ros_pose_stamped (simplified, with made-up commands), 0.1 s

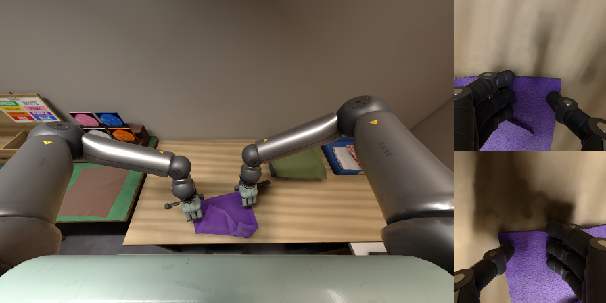R 406 -85 784, 0 -1 -100, -97 -24 0, 36, tips 0 -28 145, 23 26 147, 0 26 147, -23 26 146. L 346 147 787, 0 0 -100, 97 23 0, 36, tips 0 28 145, 23 -26 147, 0 -26 147, -23 -26 146. Base. Head 0 52. Camera 130 1 1490, 61 0 -79, 0 -100 0
right_pose: {position: {x: 0.4056, y: -0.0855, z: 0.7843}, orientation: {x: 0.787, y: -0.616, z: 0.003, w: 0.002}}
right_gripper: {position: 0.0357}
right_thumb: {thumb_x: 0.0000, thumb_y: -0.0277, thumb_z: 0.1452}
right_index: {index_x: 0.0230, index_y: 0.0259, index_z: 0.1465}
right_middle: {middle_x: 0.0000, middle_y: 0.0257, middle_z: 0.1465}
right_ring: {ring_x: -0.0230, ring_y: 0.0262, ring_z: 0.1465}
left_pose: {position: {x: 0.3463, y: 0.1470, z: 0.7866}, orientation: {x: 0.620, y: 0.784, z: 0.002, w: 0.000}}
left_gripper: {position: 0.0363}
left_thumb: {thumb_x: 0.0000, thumb_y: 0.0281, thumb_z: 0.1449}
left_index: {index_x: 0.0230, index_y: -0.0261, index_z: 0.1466}
left_middle: {middle_x: 0.0000, middle_y: -0.0259, middle_z: 0.1468}
left_ring: {ring_x: -0.0230, ring_y: -0.0263, ring_z: 0.1463}
base: {forward: 0.0000, left: 0.0000, turn_left: 0.000}
head: {pan: 0.001, tilt: 0.908}

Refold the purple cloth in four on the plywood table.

right_pose: {position: {x: 0.4055, y: -0.0861, z: 0.7816}, orientation: {x: 0.787, y: -0.616, z: 0.003, w: 0.002}}
right_gripper: {position: 0.0359}
right_thumb: {thumb_x: 0.0000, thumb_y: -0.0277, thumb_z: 0.1455}
right_index: {index_x: 0.0230, index_y: 0.0254, index_z: 0.1465}
right_middle: {middle_x: 0.0000, middle_y: 0.0266, middle_z: 0.1465}
right_ring: {ring_x: -0.0230, ring_y: 0.0263, ring_z: 0.1464}
left_pose: {position: {x: 0.3461, y: 0.1463, z: 0.7839}, orientation: {x: 0.620, y: 0.784, z: 0.002, w: 0.000}}
left_gripper: {position: 0.0362}
left_thumb: {thumb_x: 0.0000, thumb_y: 0.0287, thumb_z: 0.1448}
left_index: {index_x: 0.0230, index_y: -0.0265, index_z: 0.1468}
left_middle: {middle_x: 0.0000, middle_y: -0.0257, middle_z: 0.1468}
left_ring: {ring_x: -0.0230, ring_y: -0.0262, ring_z: 0.1463}
base: {forward: -0.0001, left: 0.0002, turn_left: 0.000}
